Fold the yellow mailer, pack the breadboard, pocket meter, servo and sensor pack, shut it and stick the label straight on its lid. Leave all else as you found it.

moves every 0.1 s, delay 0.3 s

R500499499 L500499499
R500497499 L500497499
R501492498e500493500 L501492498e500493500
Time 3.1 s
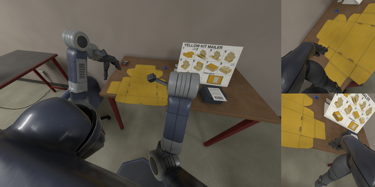C548 R539593319500600500553500585096t515488623i521606624m504606625r487607622l472604602e521609259 L458584365500600500447500415096t515512623i521394624m504394625r487393622l472396602e422599316 E532548

R501486498e500486499 L501485498e500486499
R500479498e500480500 L501478498e500480500
R500474498e500476503 L500474498e500476502
R501474499e500476503 L500474499e500476502
R501477499e500477501 L500476499e500478501
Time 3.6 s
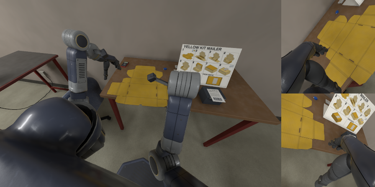C548 R539593318500600500553500585096t515488623i521606624m504606625r487607622l472604602e521609259 L458583365500600500447500415096t515512623i521394624m504394625r487393622l472396602e422600316 E532548

R500479499e500479500 L501478499e500479500
R500479498e500480500 L501479498e500480500
R500480498e500480500 L500480498e500481500
R500480499e500481499 L500480498e500481499
R500479499e500479500 L500479499e500480500
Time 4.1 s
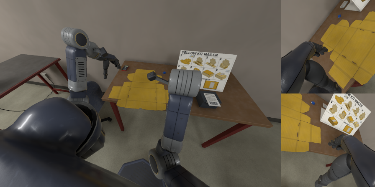C548 R539591319500600500553500585096t515488623i521606624m504606625r487607622l472604602e521609260 L459582365500600499447500415096t515512623i521394624m504394625r487393622l472396602e422599317 E532548

R500479498e500479500 L500478499e500480500
R501479498e500480500 L500479498e500480500
R501483498e500482498 L501482498e501483498
R500489499e501487496 L501488498e501488496
R500495499
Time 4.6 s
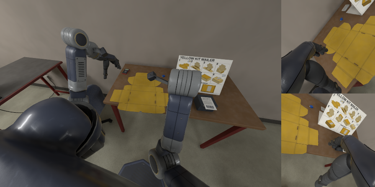C548 R539591318500600500553500585096t515488623i521606624m504606625r487607622l472604602e521609260 L458582365500600500447500415096t515512623i521394624m504394625r487393622l472396602e422599317 E532548

hold
hold
hold
hold
B501501502
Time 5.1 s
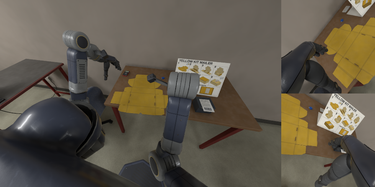C548 R539593319500600500553500585096t515488623i521606624m504606625r487607622l472604602e522609259 L458584365500600499447499415096t515512623i521394624m504394625r487393622l472396602e422599315 E532548

B506503511
B514507525
B522512540
B529516553
B534519563
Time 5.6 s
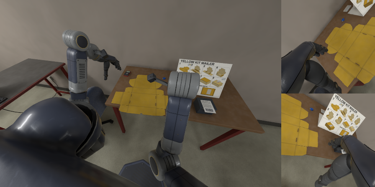C548 R539593319500600500553500585096t515488623i521606624m504606625r487607622l472604602e522609259 L458583366500600500447500415096t515512623i521394624m504394625r487393622l472396602e423599317 E532548

L499500500 B537521569
B538522570
B537522569
B534520564
B529517554
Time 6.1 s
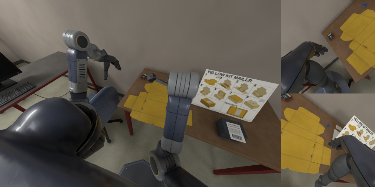C548 R539593319500600500553500585096t515488623i521606624m504606625r487607622l472604602e522609256 L458584365500600499447499415096t515512623i521394624m504394625r487393622l472396602e424599315 E532548

B522512542
B515508528
B507503513
hold
hold
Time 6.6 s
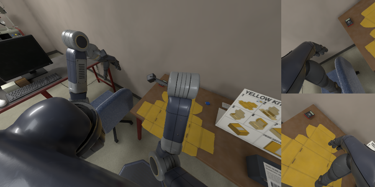C549 R539593318500600499553500585096t515488623i521606624m504606625r487607622l472604602e522609256 L458584364500600499447499415096t515512623i521394624m504394625r487393622l472396602e423599314 E532548

hold
hold
hold
hold
hold
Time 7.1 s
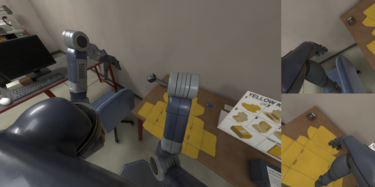C548 R539593319500600500553500585096t515488623i521606624m504606625r487607622l472604602e521609260 L458583365500600500447500415096t515512623i521394624m504394625r487393622l472396602e422599316 E532548

hold
E493501
E470504
E438508
E410511
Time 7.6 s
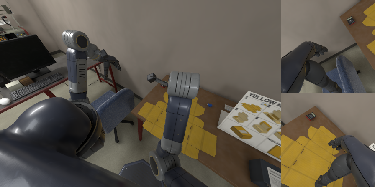C548 R539593319500600500553500585096t515488623i521606624m504606625r487607622l472604602e522609259 L458584365500600500447500415096t515512623i521394624m504394625r487393622l472396602e422599316 E532548

E397513
E405512
E433508
hold
hold
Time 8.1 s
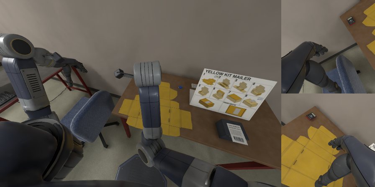C551 R502592327500600500518500598096t515488623i521606624m504606625r487607622l472604602e508608266 L410583340500600499482499402096t515512623i521394624m504394625r487393622l472396602e395598281 E510550

hold
hold
hold
hold
hold
Lm500503500
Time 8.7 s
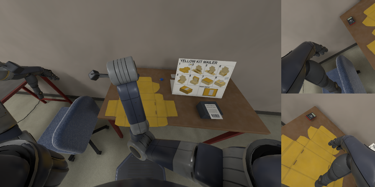C552 R485592326500600500500500600096t515488623i521606624m504606625r487607622l472604602e502607267 L392582323500600500500500400096t515512623i521394624m504394625r487393622l472396602e387598262 E500552

Li498500500m500520498r500513502l500503502
Li496500500m500547483r500540494l502524507
Li495500500m502554459r502560468l506556494
Lm503537455r503549450l507559464
Li498500500m502513470r502522455l504535454
Lr501504477l501506469
Lm500500496l500499487
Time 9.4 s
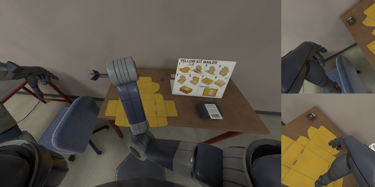C552 R485592326500600500500500600096t515488623i521606624m504606625r487607622l472604602e502607267 L392582323500600500500500400075t515512623i516395624m505450595r488450601l476442604e387598262 E500552

Lr500500498
Rm500497500 Ll501500498
Ri498500500m500480498r500487501l500497502 Lr500499499l500500499
Ri496500500m500453483r500460494l502476507
Ri495500500m502446459r502440468l506444494
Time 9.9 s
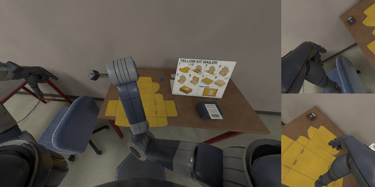C552 R485592326500600500500500600096t515488623i521606624m504606625r487607622l472604602e502607267 L392582323500600500500500400072t515512623i515394624m506456574r490460567l479461560e387598262 E500552

Rm503463455r503452451l507441464
Ri498500500m502487470r502478456l504465454
Rr501496477l501494469
Rm500500496l500501487
Rr500501497
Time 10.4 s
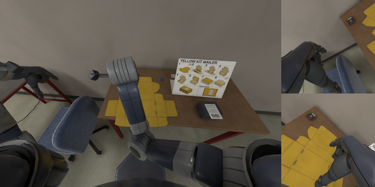C552 R485592326500600500500500600071t515488623i516604624m506544581r490541581l479539582e502607267 L392582323500600500500500400072t515512623i515394624m506456574r490460566l478461560e387598262 E500552

R501500500l500500498
R501500502501499500500r500500499l500500499
R501499506501497499500
R501499510502494498500e506500511
R502500514502492497500e511501516
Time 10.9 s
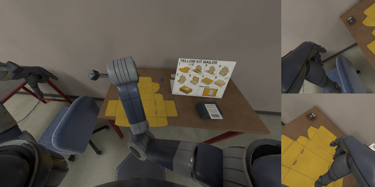C552 R484592327500600500500500600072t515488623i515606624m506544574r490541566l478539560e502607267 L392582323500600500500500400072t515512623i515394624m506456574r490460566l478461560e387598262 E500552

R503501518503491496500e513502518
R503501522503489496500e515502519
R504504524503487495500e519502521
R506505526503486495500e523502522 L501499499
R509508528502486495500e526503523
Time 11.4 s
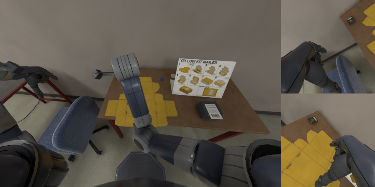C552 R485592335506600504486497599072t515488623i515606624m506544574r490540566l478539560e506607273 L392582323500600500500500400072t515512623i515394624m506456574r490460566l478461560e387598262 E500552

R512511529502485494500e529503523
R515515529501484494500e533503522
R518518529500484495500e537503520
R522521528499484496500e539503518
R526524525498484497500e541503515
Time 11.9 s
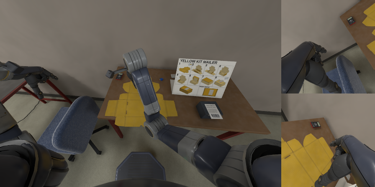C552 R489597351515598511460496591072t515488623i515606624m506544574r490540566l478539560e518609285 L392582323500600500500500400072t515512623i515394624m506456574r490460566l478461560e387598262 E500552

R529527523497485498500e543502511
R532529520496487500500e544502507
R536530516495489502500e544502504
R538531513495490503500e544503500
R539530510496491505500e542502497
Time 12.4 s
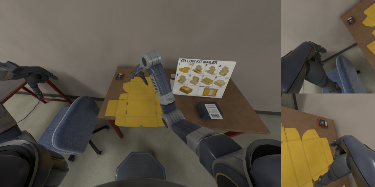C552 R502610365519597511435504576072t515488623i515606624m506544574r490540566l478539560e540610294 L392582323500600500500500400072t515512623i515394624m506456574r490460566l478461560e387598261 E500552

R539528507496494506500e540502494
R539526504496496507500e537501492
R538524502496497508500e533501490
R537522500497498508500e530500488
R534519498498500508500e527500487
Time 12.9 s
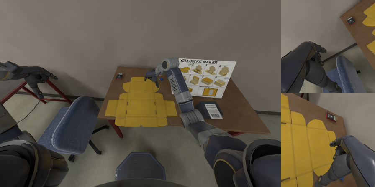C552 R522626371511599505424505564072t515488623i515606624m506544574r490540566l478539560e563611293 L391582323500600500500500400072t515512623i515394624m506456574r490460566l478461560e387598261 E500552

R531517497498501507500e523501488
R527514497499501507500e519501489
R523511498500502506500e515500491
R519508497500502504500e511500492
R513506497500501503500e508499495
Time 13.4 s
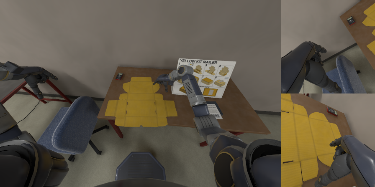C552 R539637371496600500422497563072t515488623i515606624m506544574r490540566l478539560e579612286 L391582323500600500500500400072t515512623i515394624m506456574r490460566l478461560e387598261 E500552

R508503498500501502500
R504501499
hold
hold
hold
